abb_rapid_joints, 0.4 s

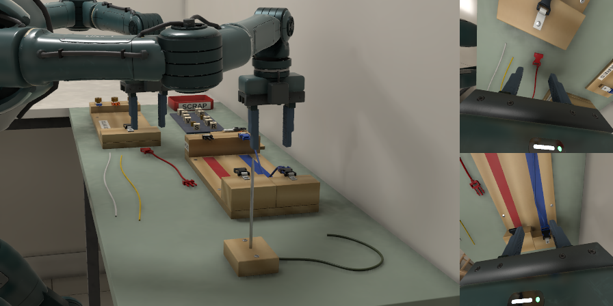R joints 92 29 -87 82 -90 93 -38, 532 -136 907, 2 0 -100, 100 1 2, 52. L joints 94 56 -95 126 91 -87 168, 363 200 872, 0 -1 -100, 99 15 0, 52. Torso joints 310. Base. Camera 120 -1278 1222, 27 92 -27, 96 -28 2
T_ROB_R: MoveAbsJ [91.6,29.1,-86.9,81.8,-90.2,93.2,-37.9], vmax, fine, tool0;
T_ROB_R: g_MoveTo 51.9;
T_ROB_L: MoveAbsJ [93.9,56.0,-95.3,125.6,90.8,-86.8,168.1], vmax, fine, tool0;
T_ROB_L: g_MoveTo 52.2;
Set_torso [309.5];
Set_base [0.0,0.0,0.0];

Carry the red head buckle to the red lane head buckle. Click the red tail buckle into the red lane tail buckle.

T_ROB_R: MoveAbsJ [90.8,25.7,-86.4,96.4,-89.0,93.5,-25.0], vmax, fine, tool0;
Set_base [0.0,0.1,0.0];
